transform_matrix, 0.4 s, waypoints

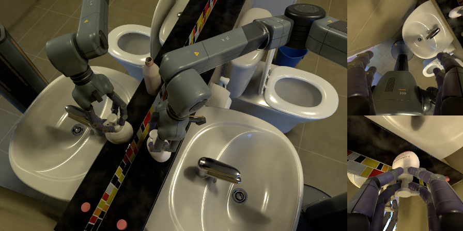R 602 -477 131, 33 -12 -94, 28 96 -3, 9, tips 22 -12 177, 22 16 177, -22 18 177, -22 -18 178. L 366 -51 523, 0 0 -100, 0 -100 0, 151, tips 22 88 176, 22 -88 176, -22 -88 176, -22 88 176. Camera 647 -156 856, -14 -46 -88, -93 37 -4
right matrix: -0.902 0.281 0.327 0.602 0.253 0.959 -0.125 -0.477 -0.349 -0.030 -0.937 0.131; gripper: 0.009; thumb: 0.022 -0.012 0.177; index: 0.022 0.016 0.177; middle: -0.022 0.018 0.177; ring: -0.022 -0.018 0.178
left matrix: 1.000 0.000 0.000 0.366 0.000 -1.000 0.000 -0.051 0.000 0.000 -1.000 0.523; gripper: 0.151; thumb: 0.022 0.088 0.176; index: 0.022 -0.088 0.176; middle: -0.022 -0.088 0.176; ring: -0.022 0.088 0.176

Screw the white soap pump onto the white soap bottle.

right matrix: -0.905 0.280 0.321 0.601 0.257 0.960 -0.115 -0.477 -0.340 -0.021 -0.940 0.127; gripper: 0.000; thumb: 0.021 -0.009 0.176; index: 0.022 0.011 0.176; middle: -0.022 0.012 0.175; ring: -0.022 -0.004 0.173
left matrix: 1.000 0.000 0.000 0.367 0.000 -1.000 0.000 -0.051 0.000 0.000 -1.000 0.523
